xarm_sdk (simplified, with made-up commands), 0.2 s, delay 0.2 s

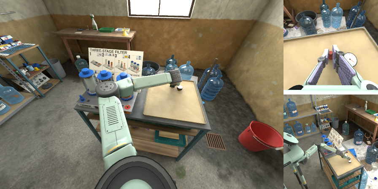R 837 -336 54, 63 -35 -69, -49 -87 0, 10. Camera 237 -10 556, 70 -9 -70, -12 -99 0
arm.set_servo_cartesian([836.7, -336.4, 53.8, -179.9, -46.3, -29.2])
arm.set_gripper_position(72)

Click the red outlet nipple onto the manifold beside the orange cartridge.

arm.set_servo_cartesian([810.3, -282.1, 90.4, -179.9, -46.5, -28.7])
arm.set_gripper_position(47)
